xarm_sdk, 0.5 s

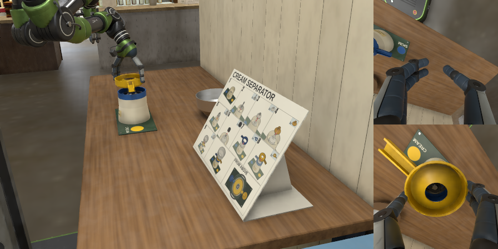R 432 175 183, 0 0 -100, -70 72 0, 109, tips 0 -63 146, 12 64 147, -12 63 146. L 326 481 302, 0 0 -100, -30 95 0, 28, tips 0 23 145, 12 -22 147, -12 -22 147. Base. Camera 245 -1206 545, 27 88 -39, 95 -31 -4
right.set_servo_cartesian([432.1, 175.4, 182.5, -179.9, 0.2, -135.8])
right.set_gripper_position(735)
right.move_thumb(0.0, -62.9, 145.9)
right.move_index(11.5, 63.6, 147.1)
right.move_middle(-11.5, 62.8, 146.4)
left.set_servo_cartesian([326.5, 480.7, 301.9, 179.9, 0.0, -162.7])
left.set_gripper_position(187)
left.move_thumb(0.0, 23.1, 145.2)
left.move_index(11.5, -21.8, 146.6)
left.move_middle(-11.5, -21.6, 146.5)
base.move(0.0, 0.0, 0.0)

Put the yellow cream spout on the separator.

right.set_servo_cartesian([435.9, 175.3, 175.9, -180.4, -0.7, -135.3])
right.set_gripper_position(636)
right.move_thumb(0.0, -47.7, 147.7)
right.move_index(11.5, 49.9, 149.1)
right.move_middle(-11.5, 47.0, 148.4)
left.set_servo_cartesian([326.4, 480.8, 301.9, 179.8, 0.0, -162.7])
left.set_gripper_position(184)
left.move_thumb(0.0, 22.6, 145.7)
left.move_index(11.5, -22.0, 146.7)
base.move(-0.1, -0.1, 0.0)
